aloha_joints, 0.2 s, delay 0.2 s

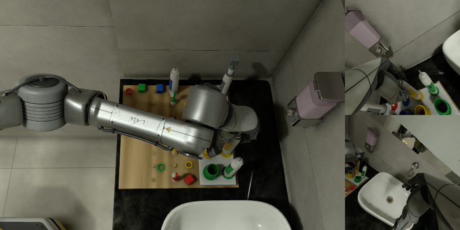R joints 92 31 -60 91 -120 95 -106, 619 61 388, 0 0 -100, 100 0 0, 104, tips 9 -10 133, 25 112 135, 7 113 135, -11 113 131. L joints 47 38 -28 67 33 -66 33, 823 402 151, 0 0 -100, -98 -19 0, 18, tips 16 -33 134, 26 -68 135, 7 -67 135, -11 -47 60. Torso joints 847. Camera 622 135 926, 4 39 -92, 100 0 5
[0.820, 0.664, -0.496, 1.163, 0.568, -1.150, 0.574, 0.18, 0.016, -0.033, 0.134, 0.026, -0.068, 0.135, 0.007, -0.067, 0.135, -0.011, -0.047, 0.060, 1.610, 0.540, -1.054, 1.596, -2.096, 1.654, -1.842, 1.00, 0.009, -0.010, 0.133, 0.025, 0.112, 0.135, 0.007, 0.113, 0.135, -0.011, 0.113, 0.131, 0.847]

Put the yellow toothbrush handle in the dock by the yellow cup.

[0.807, 0.665, -0.491, 1.174, 0.557, -1.132, 0.582, 0.03, 0.017, -0.054, 0.126, 0.024, -0.057, 0.132, 0.007, -0.056, 0.131, -0.011, -0.047, 0.060, 1.610, 0.540, -1.054, 1.597, -2.096, 1.654, -1.842, 1.00, 0.009, -0.010, 0.133, 0.025, 0.112, 0.135, 0.007, 0.113, 0.135, -0.011, 0.113, 0.131, 0.847]
